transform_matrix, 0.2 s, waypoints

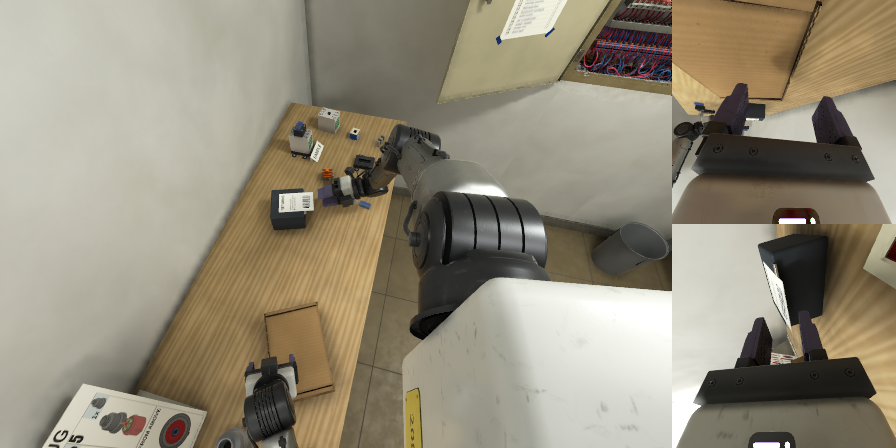R 263 -684 93, 94 17 -31, -30 -5 -95, 36. L 321 -158 126, 23 -48 -85, 95 29 9, 80. Base. Head -85 57. Camera 166 -69 896, 5 -54 -84, -100 -9 0
right matrix: 0.176 -0.305 0.936 0.263 -0.984 -0.053 0.168 -0.684 -0.001 -0.951 -0.309 0.093; gripper: 0.036
left matrix: -0.203 0.952 0.229 0.321 0.826 0.292 -0.483 -0.158 -0.527 0.091 -0.845 0.126; gripper: 0.080
base: 0.000 0.000 0.000
head: -1.479 0.999

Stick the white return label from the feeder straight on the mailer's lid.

right matrix: 0.175 -0.300 0.938 0.281 -0.985 -0.055 0.166 -0.680 0.002 -0.952 -0.305 0.087
left matrix: -0.203 0.952 0.228 0.321 0.825 0.291 -0.483 -0.158 -0.527 0.091 -0.845 0.126
